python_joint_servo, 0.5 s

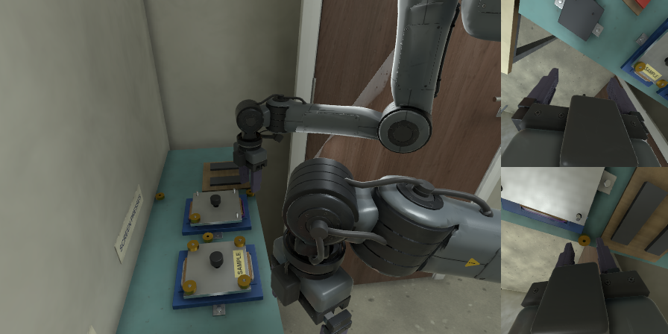R joints -7 -11 56 104 -35 -91 -30, 245 -472 44, 0 0 -100, 15 -99 0, 44. L joints 8 -7 -38 92 -3 -102 42, 390 -42 129, 0 0 -100, 0 -100 0, 94. Torso joints 575. Base. Camera 557 123 517, -40 -75 -53, -88 47 -1
right.servo_j([-0.122, -0.193, 0.975, 1.810, -0.605, -1.584, -0.531])
right.gripper.move(0.044)
left.servo_j([0.140, -0.125, -0.661, 1.602, -0.055, -1.789, 0.726])
left.gripper.move(0.094)
torso.move(0.575)
base.move(0.000, 0.000, 0.000)

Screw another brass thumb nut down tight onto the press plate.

right.servo_j([-0.141, -0.174, 0.947, 1.774, -0.593, -1.548, -0.512])
right.gripper.move(0.034)
